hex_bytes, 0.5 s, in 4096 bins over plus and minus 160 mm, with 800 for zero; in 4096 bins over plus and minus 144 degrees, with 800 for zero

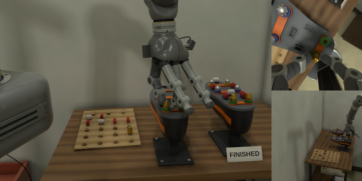R 76 244 687, 4 100 -5, 51 -7 -86, 21, tips 0 -23 176, 30 123 158, 0 21 178, -30 121 160. Base. Camera 427, -1 30 95, 100 3 0

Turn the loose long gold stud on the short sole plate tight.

8037FE80B8008374B7DC38008008008008008008008008008008177FE800800800
